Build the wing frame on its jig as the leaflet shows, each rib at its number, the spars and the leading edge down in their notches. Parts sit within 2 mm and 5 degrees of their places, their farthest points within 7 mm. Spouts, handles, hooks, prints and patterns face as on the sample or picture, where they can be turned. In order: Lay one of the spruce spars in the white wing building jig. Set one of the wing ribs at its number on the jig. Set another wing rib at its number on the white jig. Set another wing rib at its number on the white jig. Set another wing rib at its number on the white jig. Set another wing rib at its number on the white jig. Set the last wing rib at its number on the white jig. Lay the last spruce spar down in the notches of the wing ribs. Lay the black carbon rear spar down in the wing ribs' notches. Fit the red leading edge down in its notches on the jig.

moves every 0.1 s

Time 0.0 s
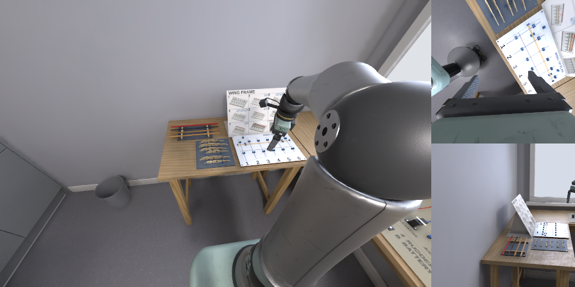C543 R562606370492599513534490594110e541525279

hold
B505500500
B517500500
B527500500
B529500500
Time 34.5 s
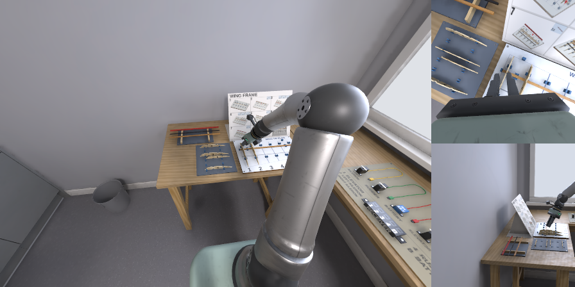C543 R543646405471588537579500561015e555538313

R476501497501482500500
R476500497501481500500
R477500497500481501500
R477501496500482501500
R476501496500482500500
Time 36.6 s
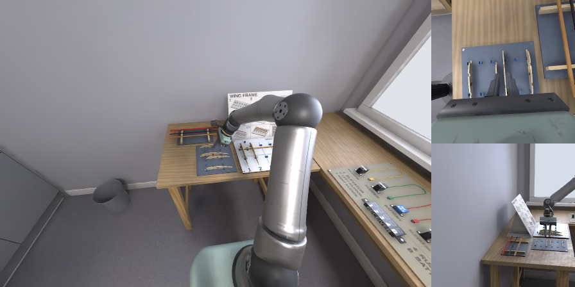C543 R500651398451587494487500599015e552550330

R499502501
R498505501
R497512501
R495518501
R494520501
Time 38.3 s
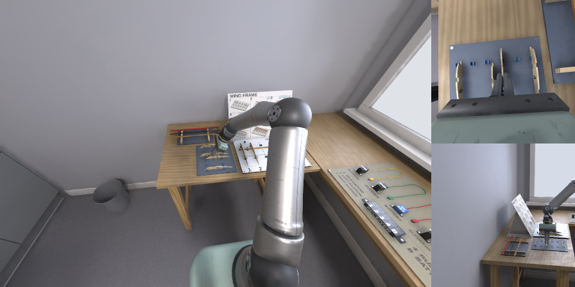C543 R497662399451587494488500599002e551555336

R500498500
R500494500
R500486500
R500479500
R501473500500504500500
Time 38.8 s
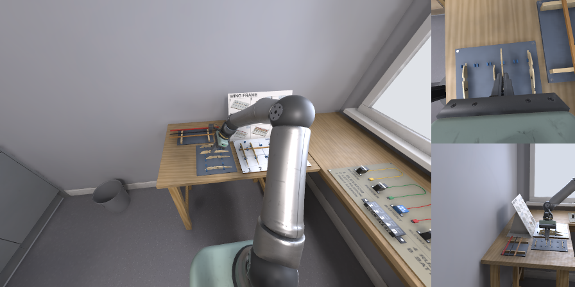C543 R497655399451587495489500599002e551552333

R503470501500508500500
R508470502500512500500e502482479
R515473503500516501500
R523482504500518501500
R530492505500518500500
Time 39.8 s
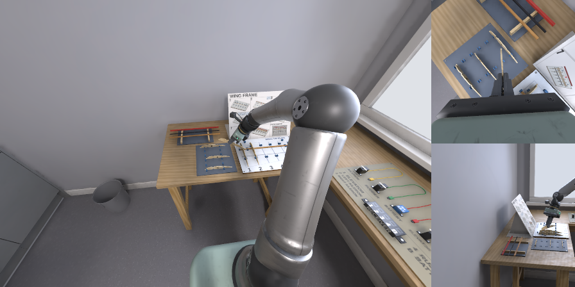C543 R524641403458587525550500586002e554539315

R536500504500518500500
R535500505500518500500
R535500504500518500500
R536500504500518499500
R535500504500518499500
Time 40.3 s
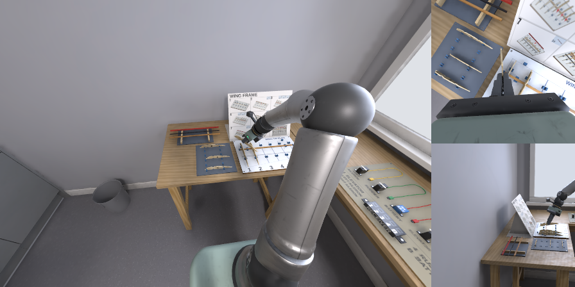C543 R544641406469587538577500564002e555537311

R534500504500518500500
R536500504500518500500e505499497
R537500504500518500500
R536502503500518500500
R534508503500518500500
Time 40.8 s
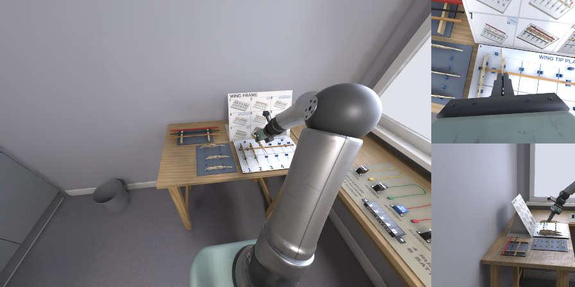C543 R564642408483587546594500534002e557537310

R532514503500517499500
R526520503500515499500
R519521502500511500500
R512516501500506500500
R506508500500503500500
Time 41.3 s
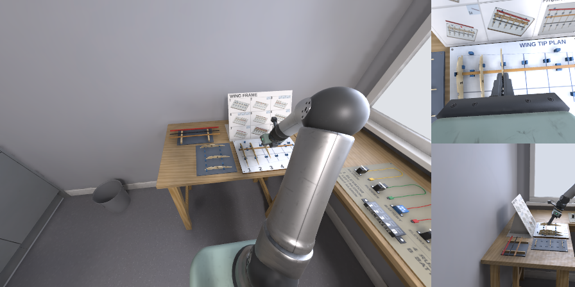C543 R575651409493587549599500513002e559540315

hold
hold
hold
R500500500
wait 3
R500502500
R500505500
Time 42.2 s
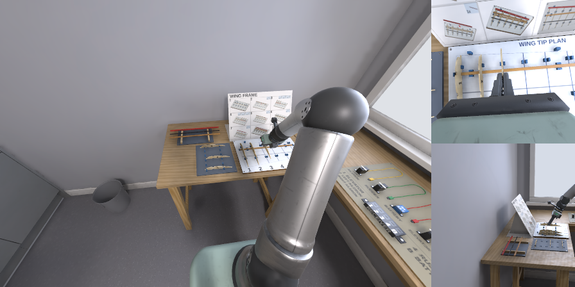C543 R575652409494587549599500513002e559541315

R500510500
R499514501
R499515501
R500513500
R501511499
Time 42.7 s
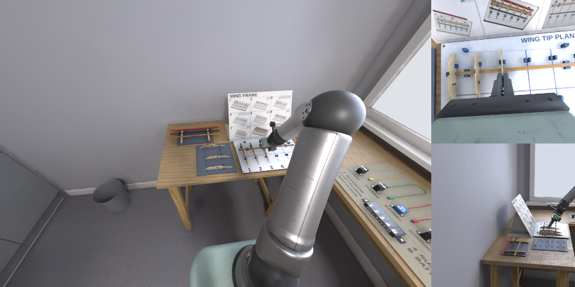C543 R575658409494587549599500513002e562543318

R500510500
R500507500
R500506500500500500500
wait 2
R500503500
R500501500500500500522
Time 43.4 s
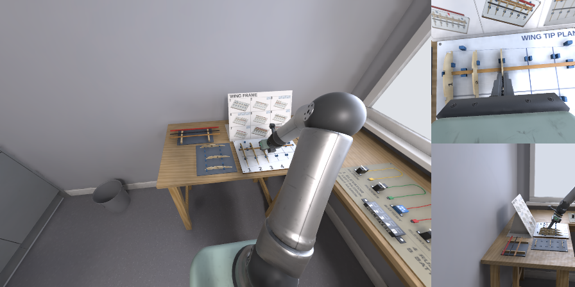C543 R575661409494587549599500513002e564544319

R500500500
hold
hold
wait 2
R500498500
R500494500
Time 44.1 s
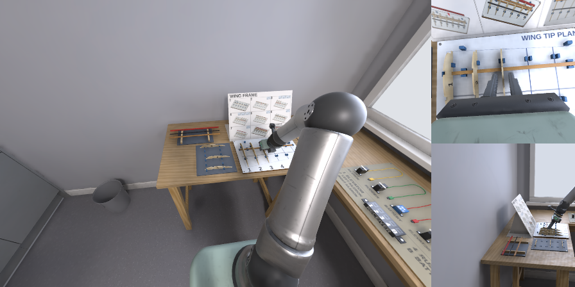C543 R575660409494587549599500513024e564544319

R499487500
R499480500500499500500
R498477500500496500500
R495477501500492500500
R487480502500488500500
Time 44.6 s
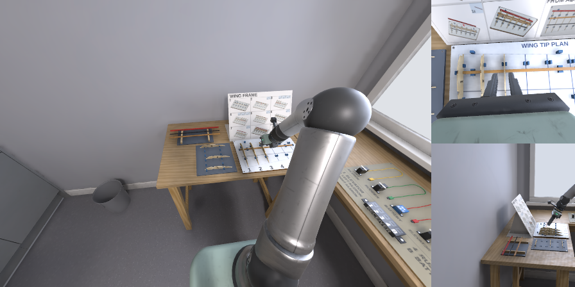C543 R574650409491587549598500519024e560540315

R479485503500485500500
R473493503500483500500
R470498504500482501500e507504502
R468501505500481501500
R468501504500481500500
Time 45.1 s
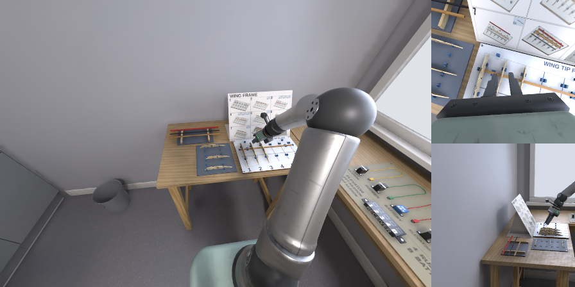C543 R559646411475587543587500550024e561540314

R467500504500482500500
R467501503500482501500
R468501504500482501500
R468501504501482500500
R468501503501481500500
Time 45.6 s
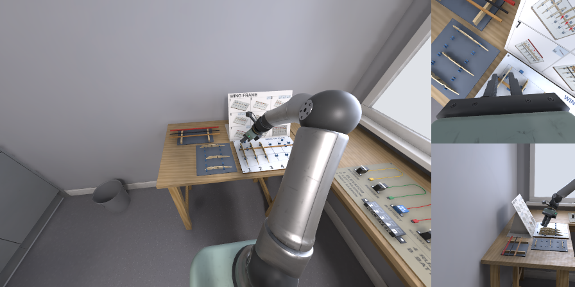C543 R541646413462587532564500577024e561544320

R469501503500481501500
R468500503500482501500
R468501503500482500500
R469501503500482500500
R469501503500482501500e498513515
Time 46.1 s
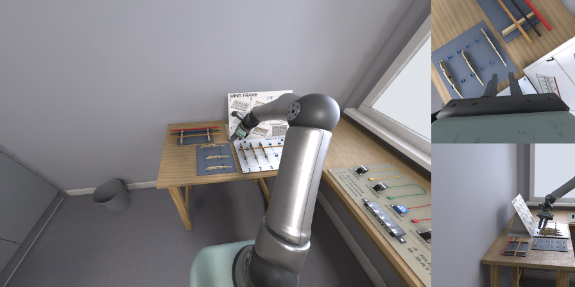C543 R525647414453586518536500593024e558549327

R469501503500482501500e497514516
R469501503500482500500e493514517
R467502503501482500500
R467504503501483500500
R470507503500486500500
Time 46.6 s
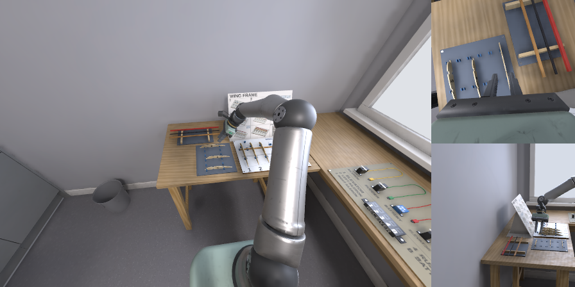C543 R506648416449586500499500600024e554557337

R474508503500489501500
R484506502500493501500
R492503501500496500500
R497501501
hold
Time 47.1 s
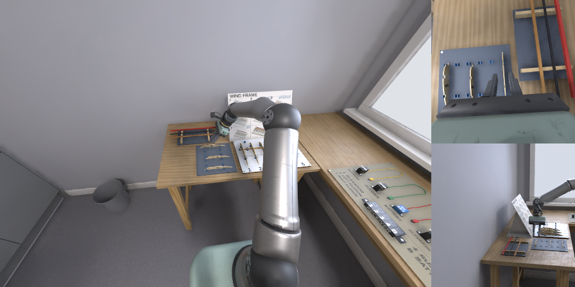C543 R498651417449586493487500599024e550562342

hold
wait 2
R499502500
R498506500
R496513499
R495518499500501500500
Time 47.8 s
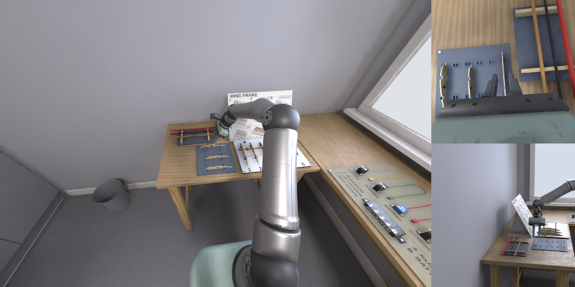C543 R497653417449586493487500599024e550563343

R494520499
R495518500
R497513500
R499508500
hold
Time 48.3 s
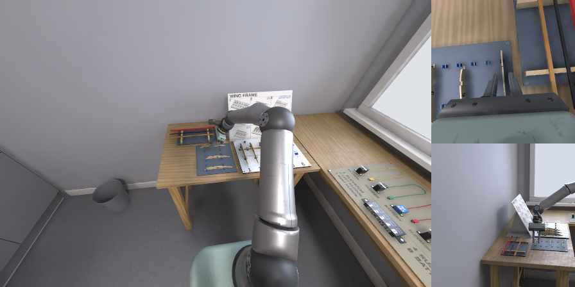C543 R495662416449586494488500599024e549567345

hold
R500500500500500500476
R500500500
hold
hold
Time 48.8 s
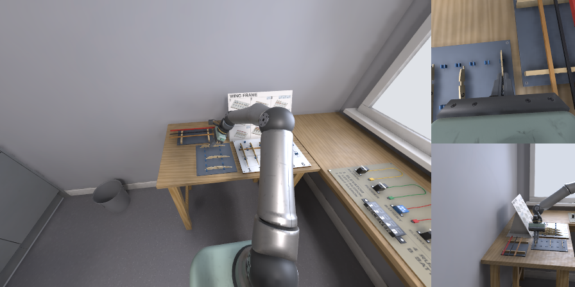C543 R495662417449586494488500599002e549567345

hold
hold
R500497500
R500494500
R500486499
R500479499
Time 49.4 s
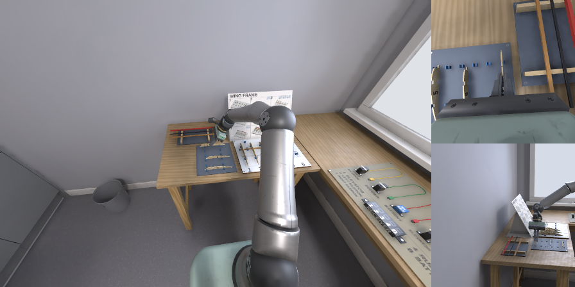C543 R495658416449586494488500599002e549566344

R501473501500504500500
R503470501500509500500
R511470500500513500500
R519473500500516500500e509478479
R529482500500517500500
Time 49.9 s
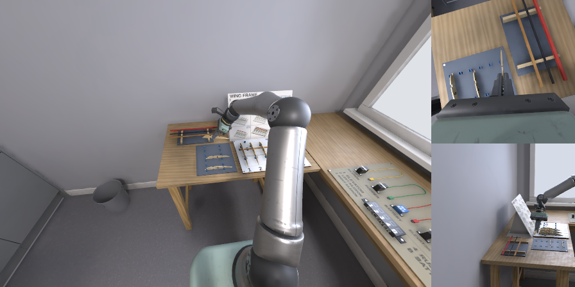C543 R501642417449586505510500600002e550555335

R536491498500518500500
R541497498500518500500
R543499498500518500500
R543500498500518500500
R543500497500518500500
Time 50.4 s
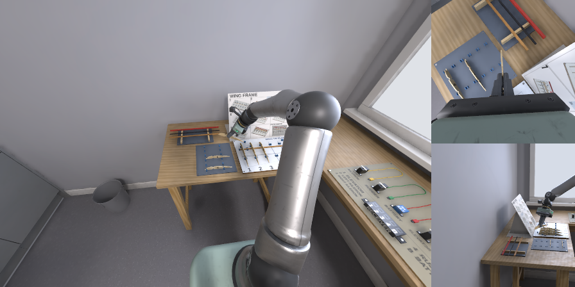C543 R524641416454586523544500590002e557546325

R544500497500518500500
R544500497500518500500
R543501497500518500500
R543500497500518500500
R544500497499518500500
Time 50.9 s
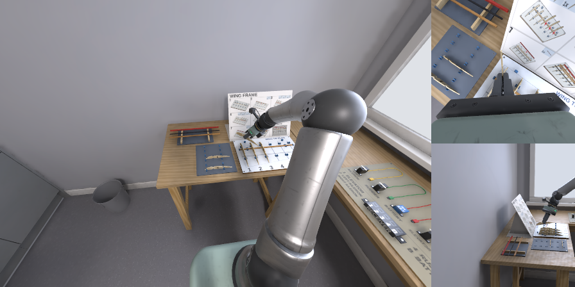C543 R548641414464586537572500569002e561542317

R544500497500518499500e507496490
R545500497500519499500
R544500496500519500500
R544501497500518500500
R544502497500518500500
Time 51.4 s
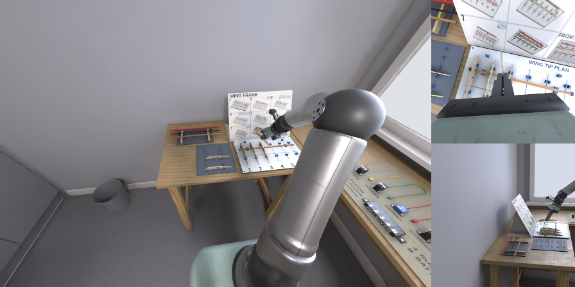C543 R573641412479586547592500540002e564540313

R542507497500518500500
R539514496500517499500
R531520497500514499500
R522522498500511500500
R512516499500507500500
